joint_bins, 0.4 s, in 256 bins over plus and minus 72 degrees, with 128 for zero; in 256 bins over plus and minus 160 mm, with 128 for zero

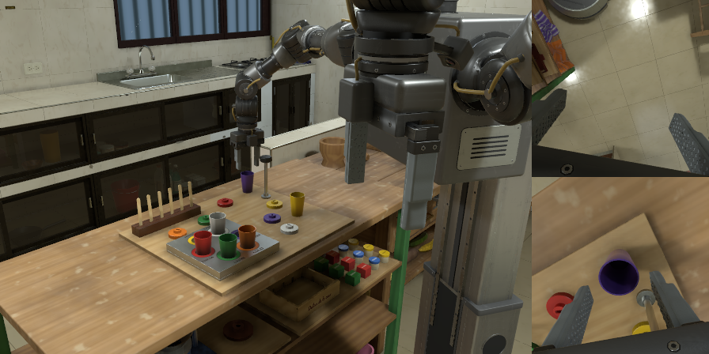R joints 70 92 -113 71 -49 13 -30, 230 -767 116, 0 -1 -100, -97 -26 0, 61. L joints -11 136 18 124 -63 37 145, 381 423 490, 0 0 -100, 0 100 0, 110. Torso joints 933. Base. Camera 618 836 677, -26 -90 -35, -96 27 0

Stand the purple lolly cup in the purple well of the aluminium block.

118 120 121 121 145 134 135 98 128 128 128 128 128 128 128 255 128 128 128 128
